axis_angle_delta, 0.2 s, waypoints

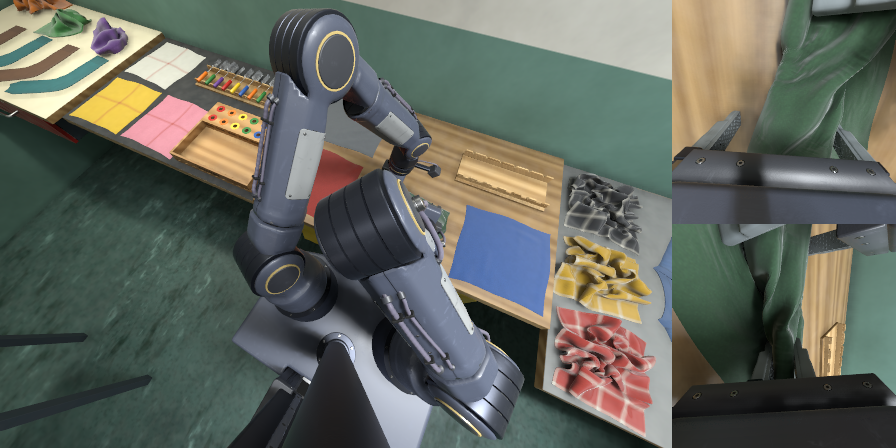R 429 -44 845, 79 5 -61, 61 3 79, 20. L 453 75 833, -1 1 -100, -100 -6 1, 110. Base. Head 30 66. Camera 23 30 1463, 35 20 -91, 50 -87 0

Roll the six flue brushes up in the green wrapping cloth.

right position: -0.5 0.1 -0.3; rotation: -0.61 0.71 0.36 0.9; gripper: 1.7
left position: 0.0 0.0 -0.3; rotation: 0.23 -0.97 -0.03 0.4; gripper: 11.0
base: 0.0 0.0 0.0
